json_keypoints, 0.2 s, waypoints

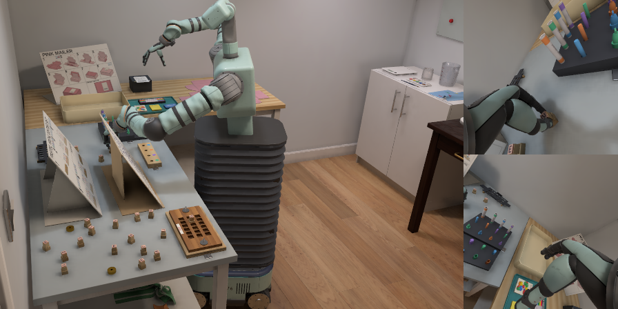R 403 -397 303, 0 0 -100, 100 0 0, 81, tips 13 -10 103, 18 89 104, 3 90 105. L 555 21 29, 1 0 -100, -96 27 -1, 3, tips 13 -29 105, 13 -51 105, 6 -37 57. Base. Camera 129 1964 970, -5 -90 -44, -100 4 5
{"right": {"points": [403.1, -397.4, 422.8, 352.5, -397.3, 302.9, 453.1, -397.3, 302.7], "thumb": [12.6, -10.4, 103.3], "index": [17.8, 89.0, 104.3], "middle": [3.4, 89.6, 105.3]}, "left": {"points": [554.2, 20.5, 148.8, 544.1, 23.9, 28.8, 566.0, 17.8, 28.9], "thumb": [13.2, -28.5, 104.8], "index": [13.3, -51.1, 105.4], "middle": [5.5, -36.7, 56.9]}, "base": [0.0, 0.0, 0.000]}

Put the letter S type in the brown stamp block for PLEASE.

{"right": {"points": [403.1, -397.7, 423.0, 352.5, -397.4, 303.2, 453.1, -397.4, 302.9], "thumb": [12.6, -10.3, 103.3]}, "left": {"points": [555.5, 21.6, 149.3, 545.8, 24.4, 29.3, 565.1, 19.0, 29.3], "thumb": [13.2, -33.5, 102.8], "index": [14.0, -45.8, 104.0], "middle": [5.5, -36.6, 55.6]}, "base": [0.1, -0.1, 0.000]}
